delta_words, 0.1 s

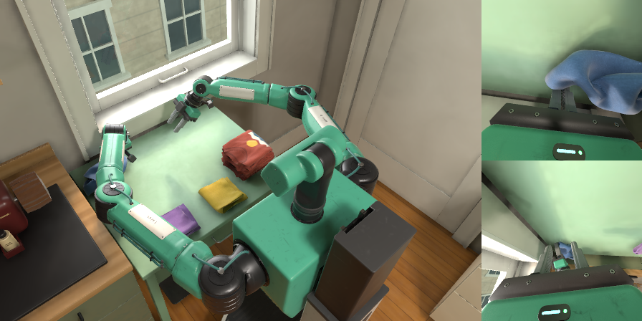R -262 1030 1129, -61 76 -22, 57 23 -79, 39. L -497 1137 1049, -25 93 29, -77 0 -64, 4. Base. Camera 1912, 0 74 67, 100 -1 0

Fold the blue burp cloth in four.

R down 1 L right 4 up 2 away 1 tipright 1 open 2 B500500500
